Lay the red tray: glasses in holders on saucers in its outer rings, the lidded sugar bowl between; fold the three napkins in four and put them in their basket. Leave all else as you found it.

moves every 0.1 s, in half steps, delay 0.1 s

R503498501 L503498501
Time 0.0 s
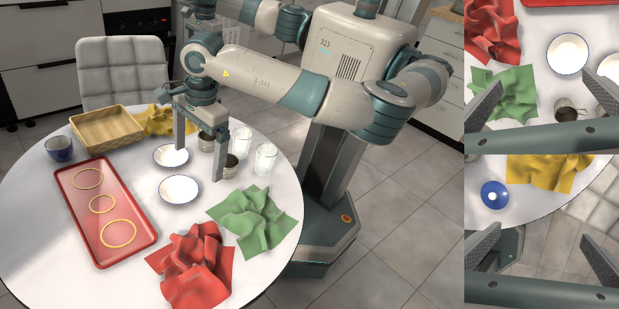C541 R490629510500600500431500573128e472586589 L495630388500600500431500573128e578574372

R504498495 L501500502499502503500
R509496488 L500504504498506505500
R514494476 L498510508496512509500
R520492463 L495516512494518515500
R525490454 L493522516494524517500
R529490447 L489526518493528520500
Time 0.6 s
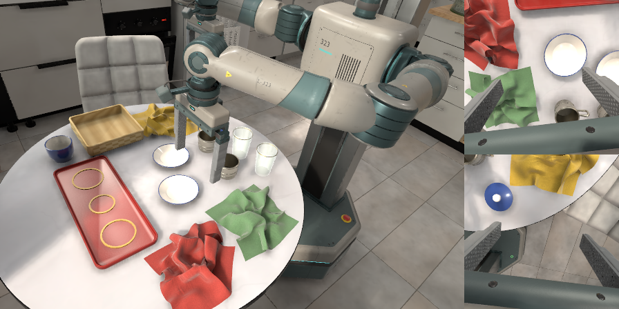C541 R491628507500600500431500573128e470586584 L495632389496600498436499576128e580575370

R530488444 L489528520491530521500
R531488441 L489528520490532524500
R531488441 L488528523490532524500
R532488438e477486419 L488528523490532524500
R532490438e482476420 L488528523490532524500
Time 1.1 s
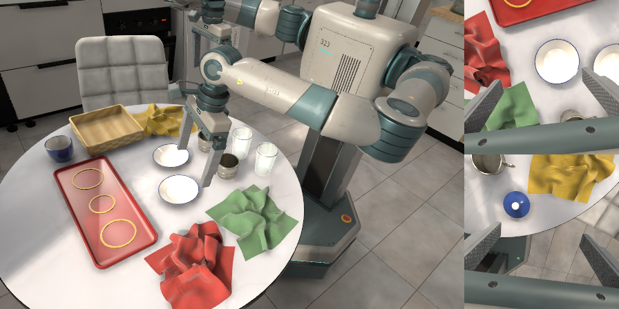C541 R497626495500600500431500573128e464584568 L492638393480598494454496589128e585580366

R531490441e488466426 L488526523490532524500
R531488441e490466430 L488528523492532523500
R531488441e493472423 L488528523492532523500
R529488442 L490526524491530521500
R529490447 L491524521491528521500
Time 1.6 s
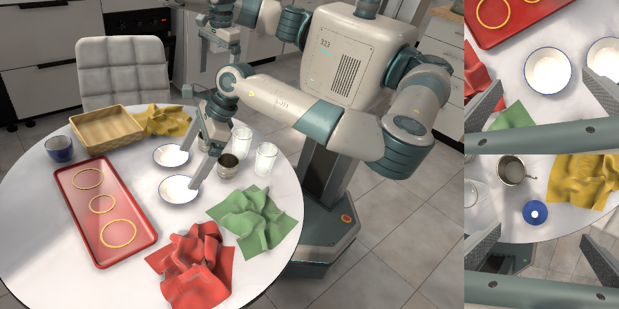C541 R503624483500600500431500573128e461578552 L488644398462592494477497597128e589587362

R525492454 L492518518492524518500
R520492463 L493514516494518515500
R514494476 L497508511497512511500
hold
hold
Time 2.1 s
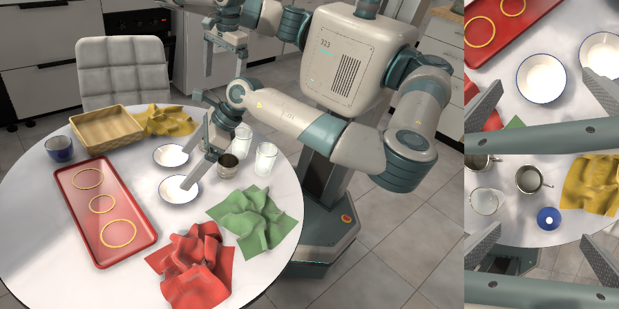C541 R508623474500600500431500573128e460576540 L486648401451587496493500600128e592592360

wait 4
R504498500
hold
R504496500
hold
hold
R503498501
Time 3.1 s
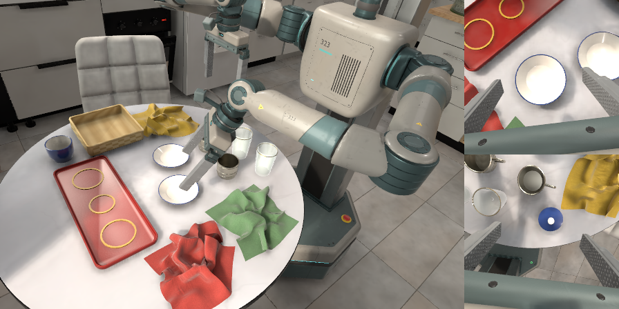C541 R508623473500600500431500573128e460576539 L486649402450586497494500600128e593593360

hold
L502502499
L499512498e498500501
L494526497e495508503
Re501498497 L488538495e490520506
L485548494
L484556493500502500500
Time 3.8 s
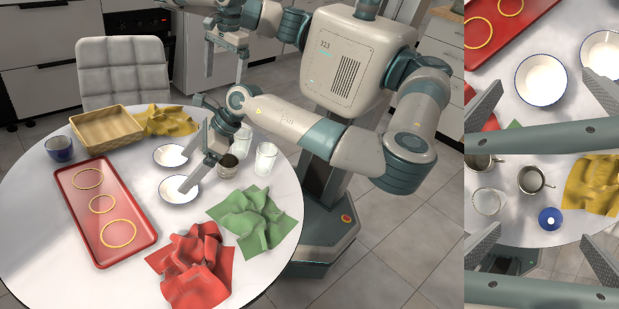C541 R508623473500600500431500573128e460576539 L485652401450586497494500600128e592594360

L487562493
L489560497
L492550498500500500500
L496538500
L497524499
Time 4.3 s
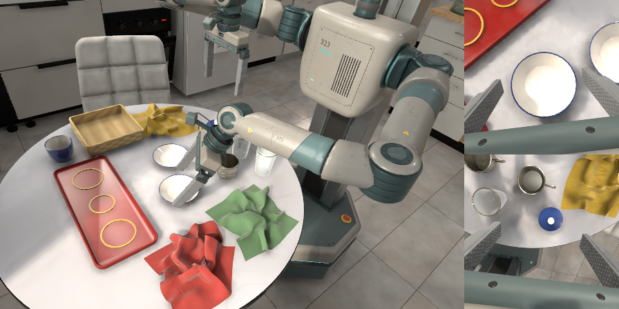C541 R508623473500600500431500573128e460575540 L482665400450587497495500600128e591602362

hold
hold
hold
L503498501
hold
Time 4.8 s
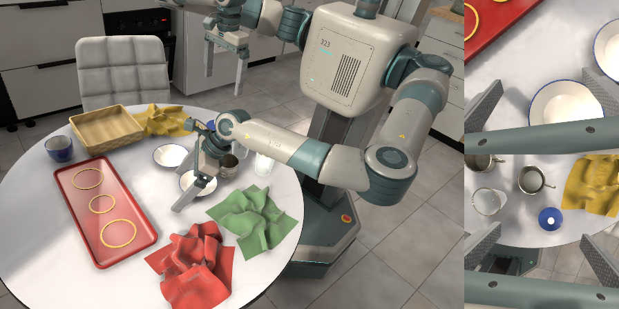C541 R508623473500600500431500573128e460575540 L481668400450587497495500600128e590604362

hold
L503496501
L503490501
L502482499
L502470499
L502460499
L503454501
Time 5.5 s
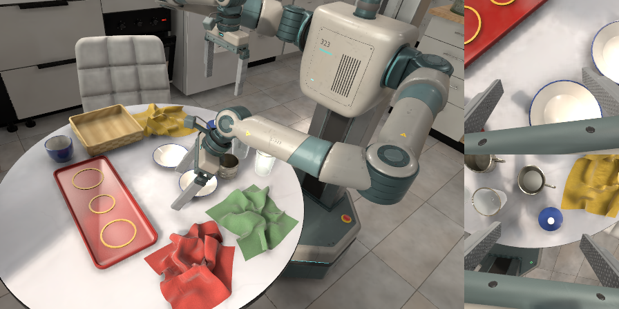C541 R508623473500600500431500573128e460575540 L481665400450587497495500600128e590603362

L509454504
L520466511500498500500e504478495
L534478520e511486491
L543490526e516490488
L548496528
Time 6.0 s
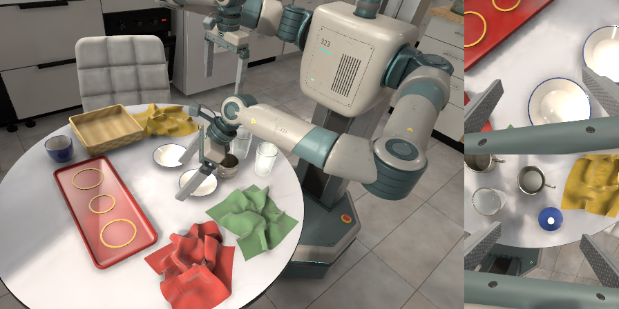C541 R508623473500600500431500573128e460575540 L485658402450587497494500600128e591598361

L550500527
L547504526
L538516522
L525528516
L514538508
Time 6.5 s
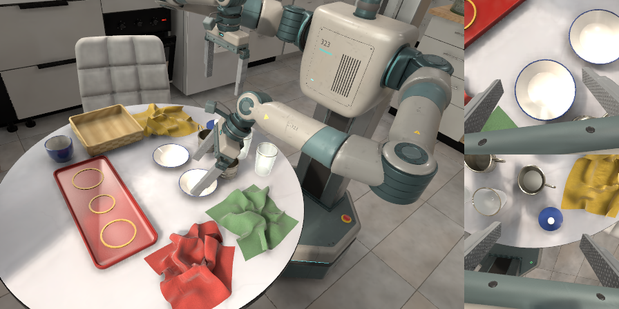C541 R508623473500600500431500573128e460575540 L493660407450587497494500600128e595598359

L506542503
L503536501
L502528499
L503516501
hold
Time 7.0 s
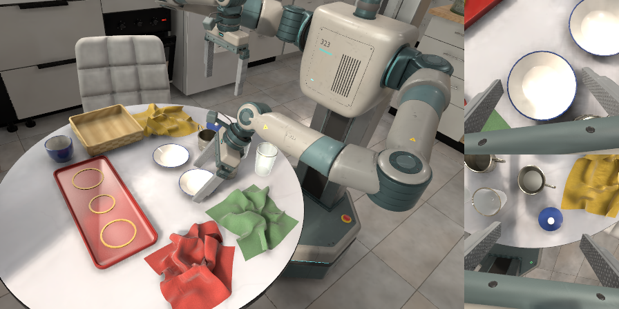C541 R508623473500600500431500573128e460575540 L494667408450587497494500600128e596603359

hold
hold
L502498499500500500497
hold
L502498499500500500497
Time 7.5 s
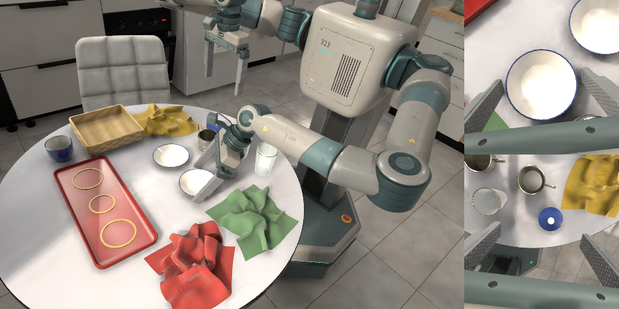C541 R508623473500600500431500573128e460575540 L494668408450587497494500600125e596604359

hold
L503498501500500500497
hold
L503498501500500500497
hold
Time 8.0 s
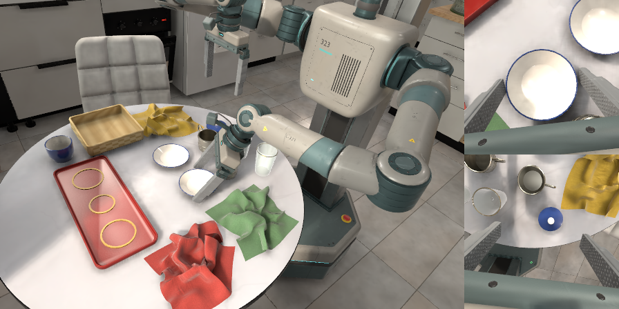C541 R508623473500600500431500573128e460575540 L494668408451587497494500600116e596604359

L503498501498500501497
hold
L503498501500500500497
hold
hold
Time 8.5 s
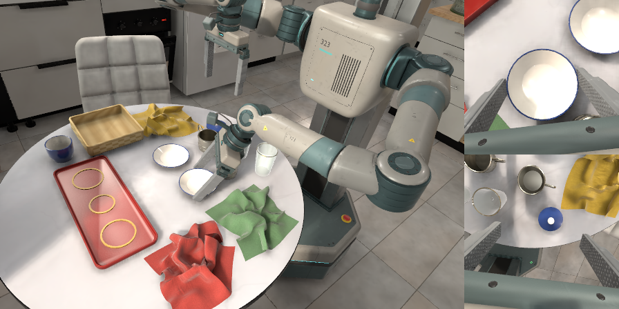C541 R508623473500600500431500573128e460575540 L494668408450587497494500600111e596604359

hold
L499484498
L497470495
L493448492501500502500
L490436490e500460496
L478434478e498456497
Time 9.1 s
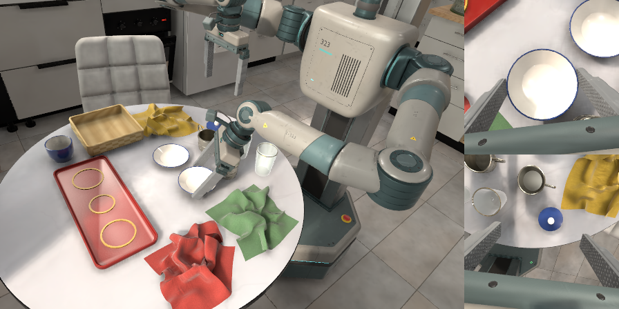C541 R508623473500600500431500573128e460575540 L494664407451587497494500600111e595602359

L466442464
L451462450
L440478439
L434490432499500503500
L430494429
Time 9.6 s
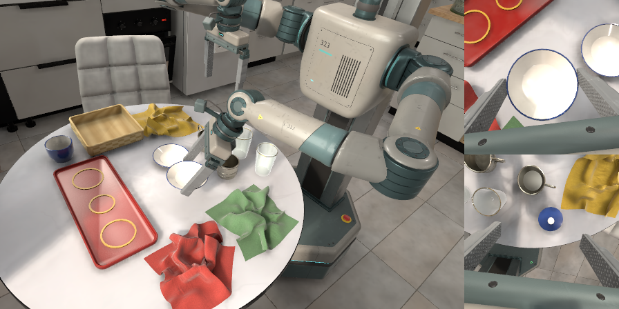C541 R508623473500600500431500573128e460575540 L486654399450587497494499600111e594595359

L429496428e466500521
L430496425498500501500
L430496425
L430496425
L429496428
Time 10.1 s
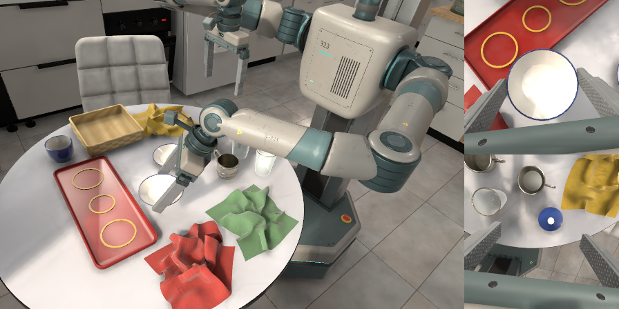C541 R508623473500600500431500573128e460576540 L471654384450587497494500600111e587595364

L430498429
L432500428
L437506433e433508565
L448518444e438510565
L461530460e447516560
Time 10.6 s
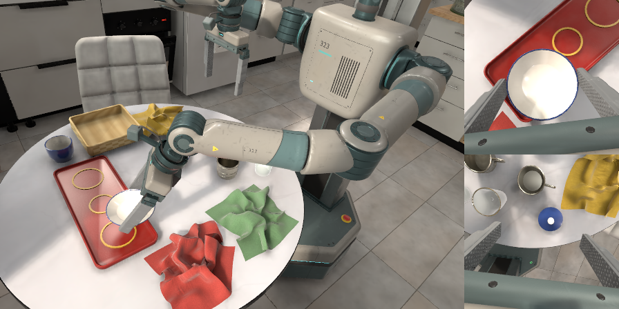C541 R508623473500600500431500573128e460576539 L456654369450587498495499600111e575597374

L476540474e462522547
L487536485
L496524493
hold
L504502500
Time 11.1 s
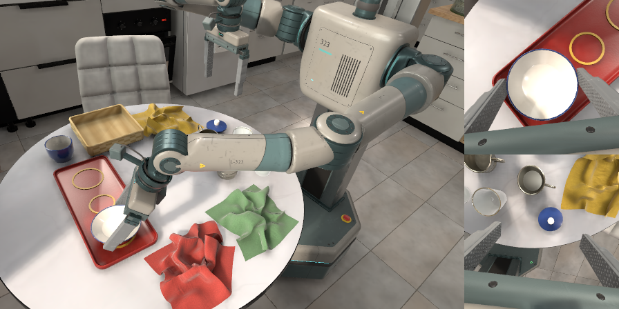C541 R508623473500600500431500573128e460575540 L450661363450586497494500600111e568600382

hold
hold
hold
hold
L505496502
hold
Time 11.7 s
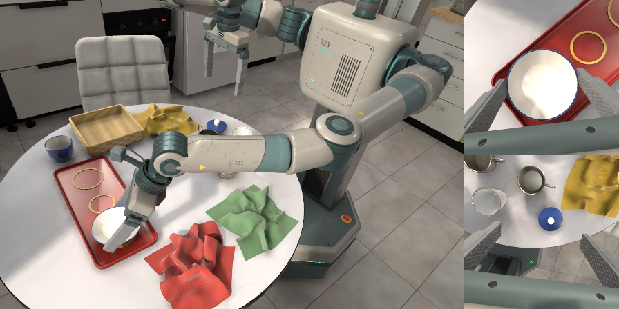C541 R508623473500600500431500573128e460575540 L450662362450586497494500600111e568600382

L505494502
hold
L504496502
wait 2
L504498502
L504502502
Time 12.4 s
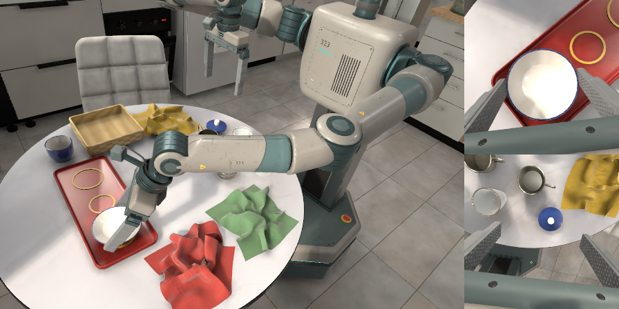C541 R508623473500600500431500573128e460575540 L450662363450586497494500600111e568600381

L504506502
L504510500
L504510500
L504510500
L504510502
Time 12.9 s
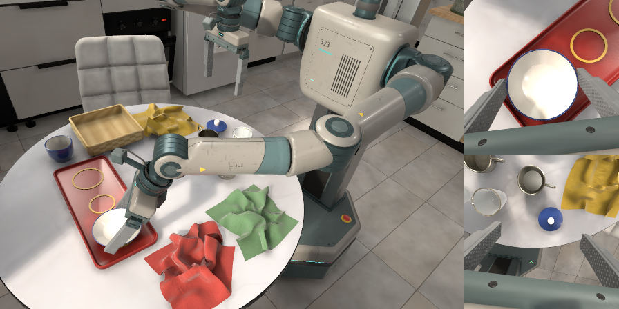C541 R508623473500600500431500573128e460575540 L450664363450586497494500600111e568601382

L504510502
L504510502
L504510500
L504508500
hold
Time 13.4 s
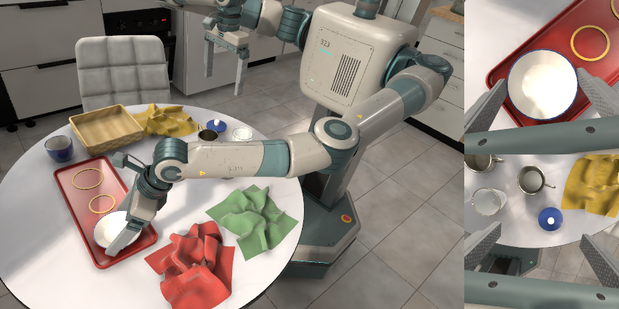C541 R508623473500600500431500573128e460575540 L450667363450586497494500600112e568603382

L504496500
hold
hold
hold
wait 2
L504498502500500500509
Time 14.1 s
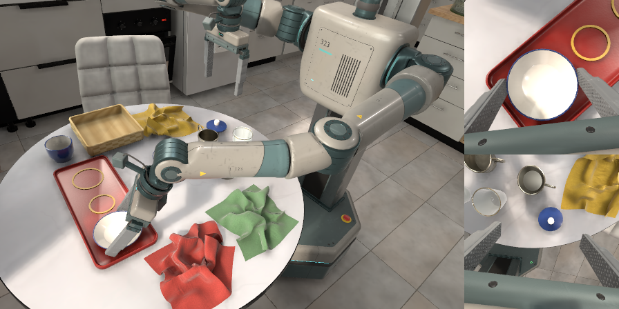C541 R508623473500600500431500573128e460575540 L450667363450586497494500600111e568603382

hold
hold
hold
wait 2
R497502495498500501500 L504482500
R493504488498500504500 L509466500
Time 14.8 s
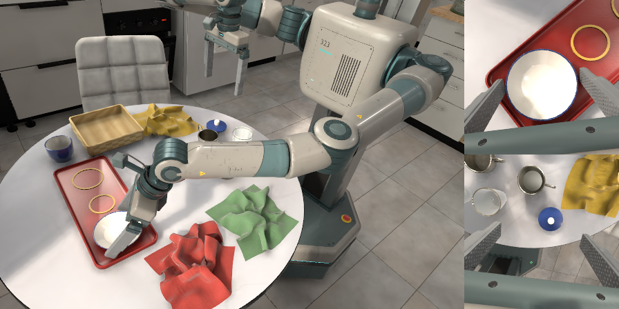C541 R508623473500600500431500573128e460575540 L450667363450586497494500600120e568603382

R486510480496500505500 L514444501
R481514474495500507500 L523432503502500499497
R475518468495500507500 L541426507
R470520464493500508500 L561428511500500500497
R468522460492500509500 L581438516500500500500e579468425
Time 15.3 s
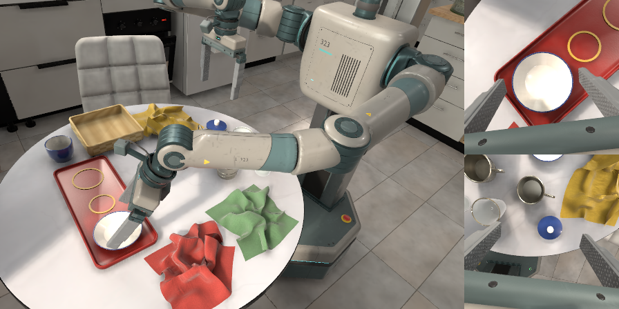C541 R505625469497600497431500573128e460577538 L453656363450587497494500600117e572598377

R467522459492500509500 L594444520500500500497
R467522459492500509500 L601450523502502499500
R467520459492500509500 L603456527502504499497
R468522460490500510500 L600464535502510499500
R467522461490500510500 L597474546502516499500e579490453
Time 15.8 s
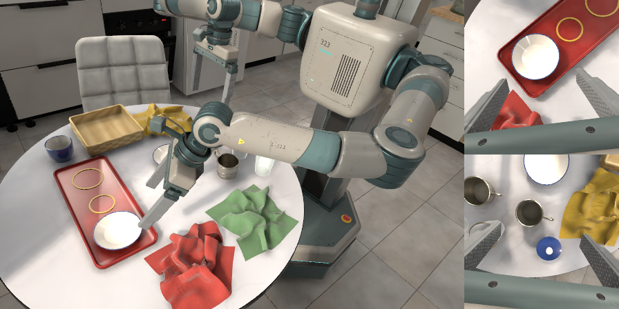C541 R498630460491599492431500573128e460581536 L471645367450586497494501600108e590592362

R468524463492500509500 L595484559502526499500e571496460
R468524463492500509500e500514491 L591494568502534499497e565502465
R468526463492500509500 L591500575502538499500
R467526466492500509500 L590502578502540499497
R468528468492500509500 L591502580502540499500
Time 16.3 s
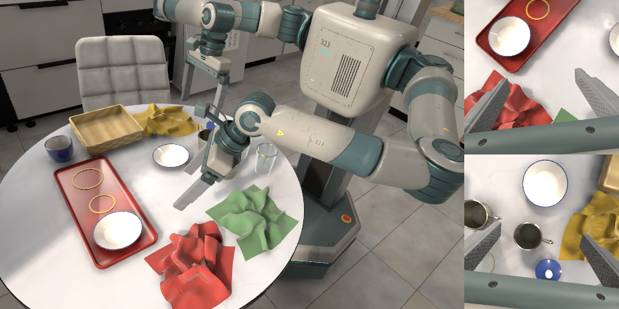C541 R490636452485598486431500573128e459585534 L490642379450586506512500599105e606591353

R468528468492500509500 L590502578502540499497
R466530469492500509500 L590504578502540499500
R466530469492500509500 L588504579501542497500e540506486
R466530469492500509500 L589504581501542497500
R467530470492500509500 L588502579500540500497
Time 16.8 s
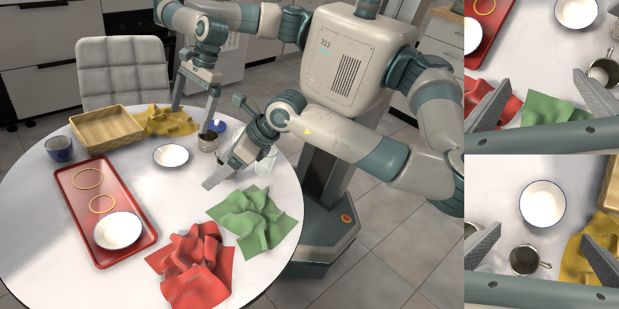C541 R483642445479596480431500573128e459589533 L508643395453586520539500592099e617593349

R470528471493500508500 L585502574500538500500
R471524473493500508500 L579502566502534499500
R478520478494500506500 L563500554502528499500
R484514484496500505500 L549500541502522499500
R491508492 L531500526
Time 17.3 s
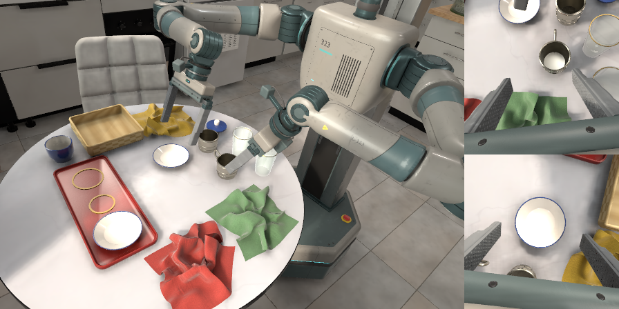C541 R477648439474593476431500573128e459594532 L524643410460586531561500579096e624595347

hold
R499500498498500501500
L501498502500502500500
hold
hold
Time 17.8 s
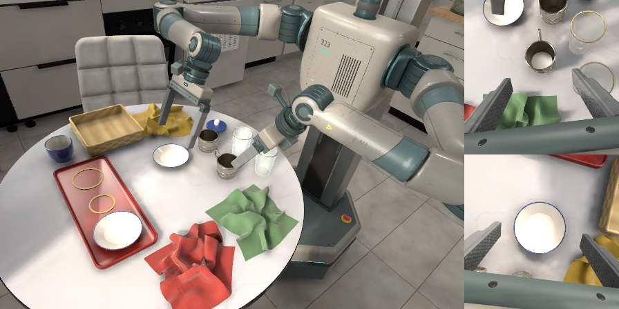C541 R475649438473593474431500573128e459595532 L528643413462586533566500575096e625595347

hold
R500504500
R499512498
R495522496
R492530493
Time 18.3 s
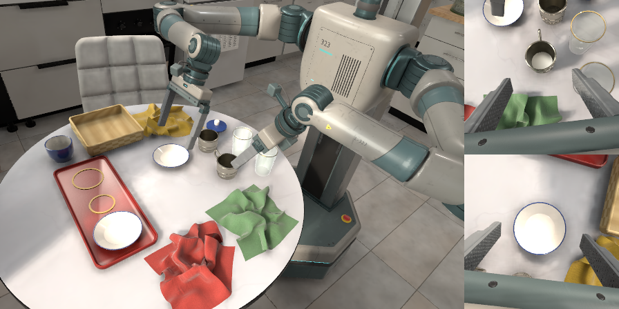C541 R475651437473593474431500573128e459595532 L528643413462586533566500575096e625595347

R491538492
R488544491
R491548492
R492548493
R494546494
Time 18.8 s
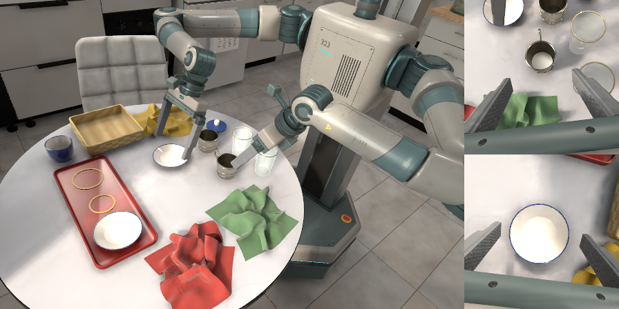C541 R473660435473593474431500573128e460600532 L528643413462586533566500575096e625595347

R495542496
R498534497
R500526500
hold
hold
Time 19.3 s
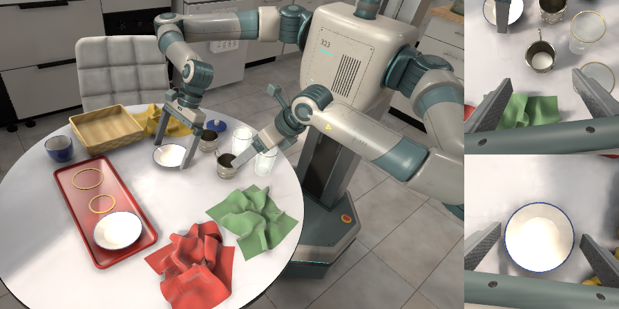C541 R472668434473593474431500573128e460605531 L528643413462586533566500575096e625595347

hold
hold
R502498499500500500497
hold
R503498501500500500497
R501498502
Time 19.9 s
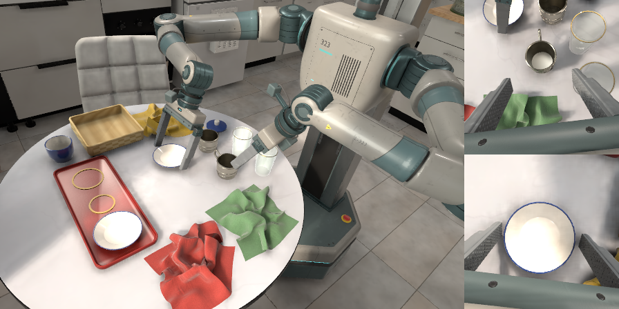C541 R472668434473593474431500573122e460605531 L528643413462586533566500575096e625595347

R501498502500500500497
hold
R501498502500500500497
hold
R503498501500500500497
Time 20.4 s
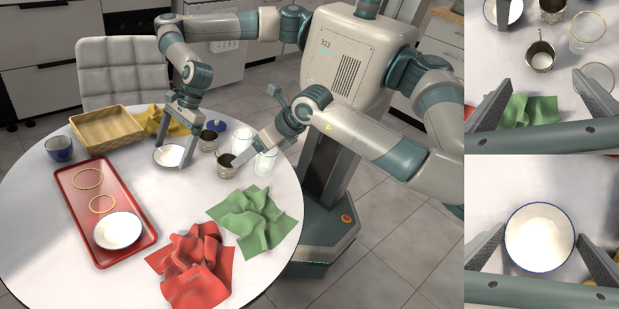C541 R472668434473593474431500573116e460605531 L528643413462586533566500575096e625595347

hold
R503498501500500500497
hold
R501498502500500500497
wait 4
R499486498
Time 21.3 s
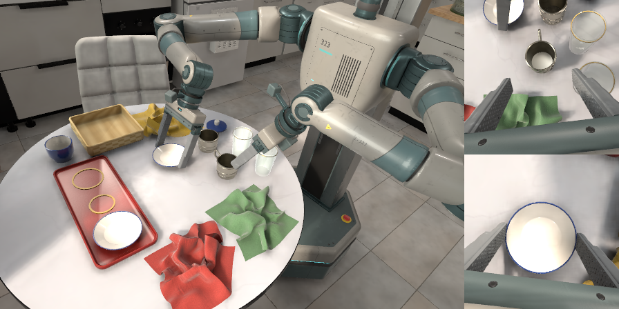C541 R472668435473593474431500573109e460605531 L528643413462586533566500575096e625595347

R498470497
R493450492
R488436491498502501500 L503498501
R475436484498508501500
R459444477500514500500
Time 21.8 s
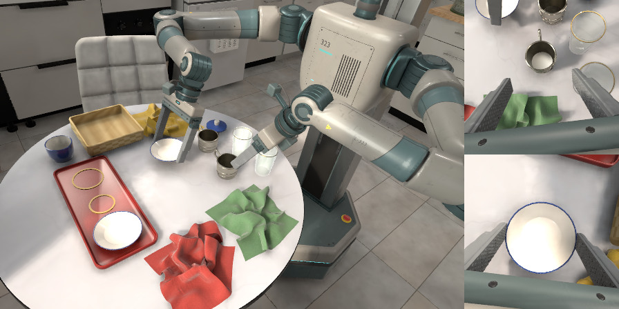C541 R470660433473593474432500573109e460602531 L528643413462586533566500575096e625595347

R441460469500524500500
R426476463500530500500
R417488459501536502500
R414494457501536502500
R412496458499538503500
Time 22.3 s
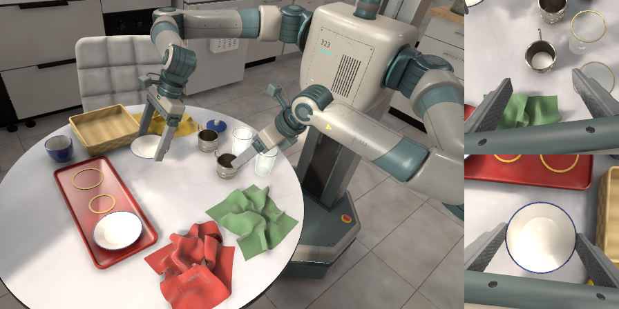C541 R456654426469593480447500585109e460598524 L528643413462586533566500575096e625595347

R410496459498538501500
R410496459498538501500
R411496456499538503500
R411496456499538503500
R412496458499538503500
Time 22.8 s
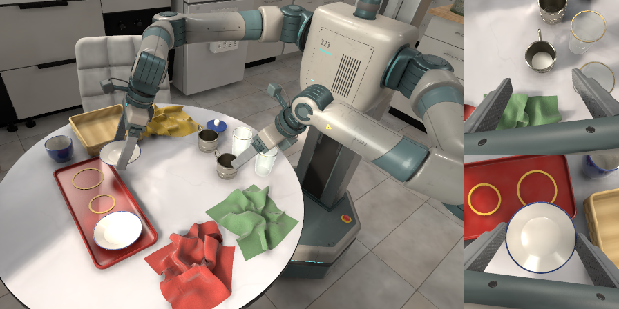C541 R437654416465593490472500596109e463597510 L528643413462586533566500575096e625595347

R415498459499536503500
R419504463499534503500
R434518468499526503500
R452530476499520503500
R471538484
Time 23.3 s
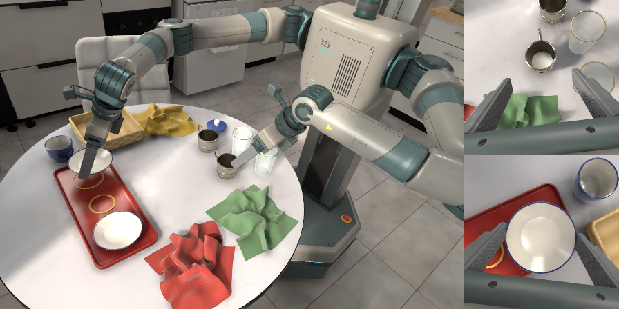C541 R421656408464593499496500600109e470595492 L528643413462586533566500575096e625595347

R483536491
R491524496
hold
R500500500498500501500
hold
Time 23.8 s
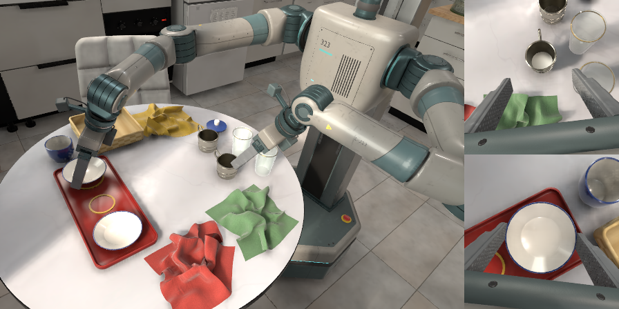C541 R417662406463593500499500600109e473598486 L528643413462586533566500575096e625595347

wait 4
R502496503
hold
hold
R502496503
hold
hold
R502498503
R504502502
R504506502
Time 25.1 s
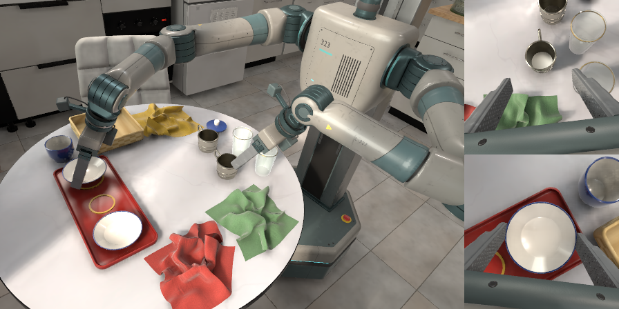C541 R418662406463593499499500600109e473598487 L528643413462586533566500575096e625595347

R504510500
R504510500
R505510502
R504510502
R502510503
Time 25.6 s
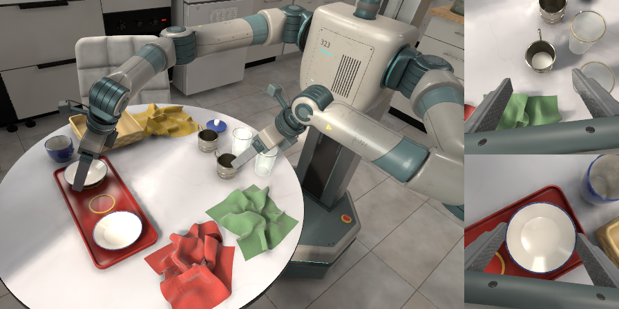C541 R418664406463593499499500600109e473599487 L528643413462586533566500575096e625595347

R501512502
R503512501
R503510501
hold
R501496502
